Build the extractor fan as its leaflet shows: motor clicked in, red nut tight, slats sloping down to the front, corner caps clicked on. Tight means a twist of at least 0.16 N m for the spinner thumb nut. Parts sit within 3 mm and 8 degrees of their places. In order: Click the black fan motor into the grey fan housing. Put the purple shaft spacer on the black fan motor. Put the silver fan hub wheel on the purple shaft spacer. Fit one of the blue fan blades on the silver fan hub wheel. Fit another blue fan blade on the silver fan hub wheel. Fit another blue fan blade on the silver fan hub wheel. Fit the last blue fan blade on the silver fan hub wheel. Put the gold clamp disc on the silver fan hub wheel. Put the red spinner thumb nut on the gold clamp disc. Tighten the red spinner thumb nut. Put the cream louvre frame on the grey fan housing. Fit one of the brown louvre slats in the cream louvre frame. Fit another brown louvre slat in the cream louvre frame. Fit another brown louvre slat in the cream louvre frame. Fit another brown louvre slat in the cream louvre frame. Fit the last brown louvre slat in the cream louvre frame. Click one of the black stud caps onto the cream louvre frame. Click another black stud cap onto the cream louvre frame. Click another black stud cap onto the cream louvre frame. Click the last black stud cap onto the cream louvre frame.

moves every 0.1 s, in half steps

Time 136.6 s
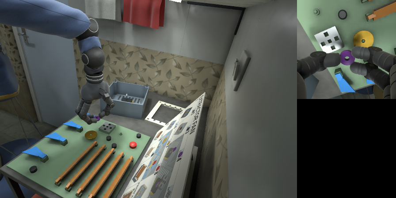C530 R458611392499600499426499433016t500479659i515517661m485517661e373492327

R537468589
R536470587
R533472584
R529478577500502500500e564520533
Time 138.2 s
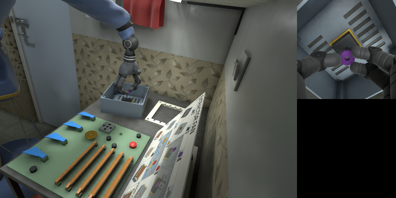C530 R483609451499600499424498435015t500479659i515517661m485517661e415480374

R501500510
R499498501
hold
hold
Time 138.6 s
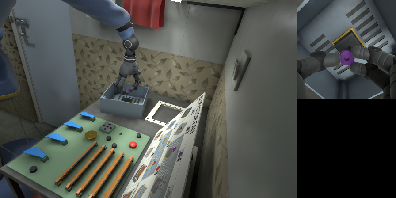C530 R483609452499600500424499435015t500479659i515517661m485517660e415480375

hold
hold
hold
R496496498
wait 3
R494498500
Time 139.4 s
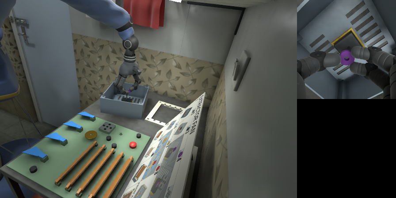C530 R483609451499600500424499435015t500479659i515517661m485517660e415481374

hold
R494500497499500501500
R493502496
R492504497
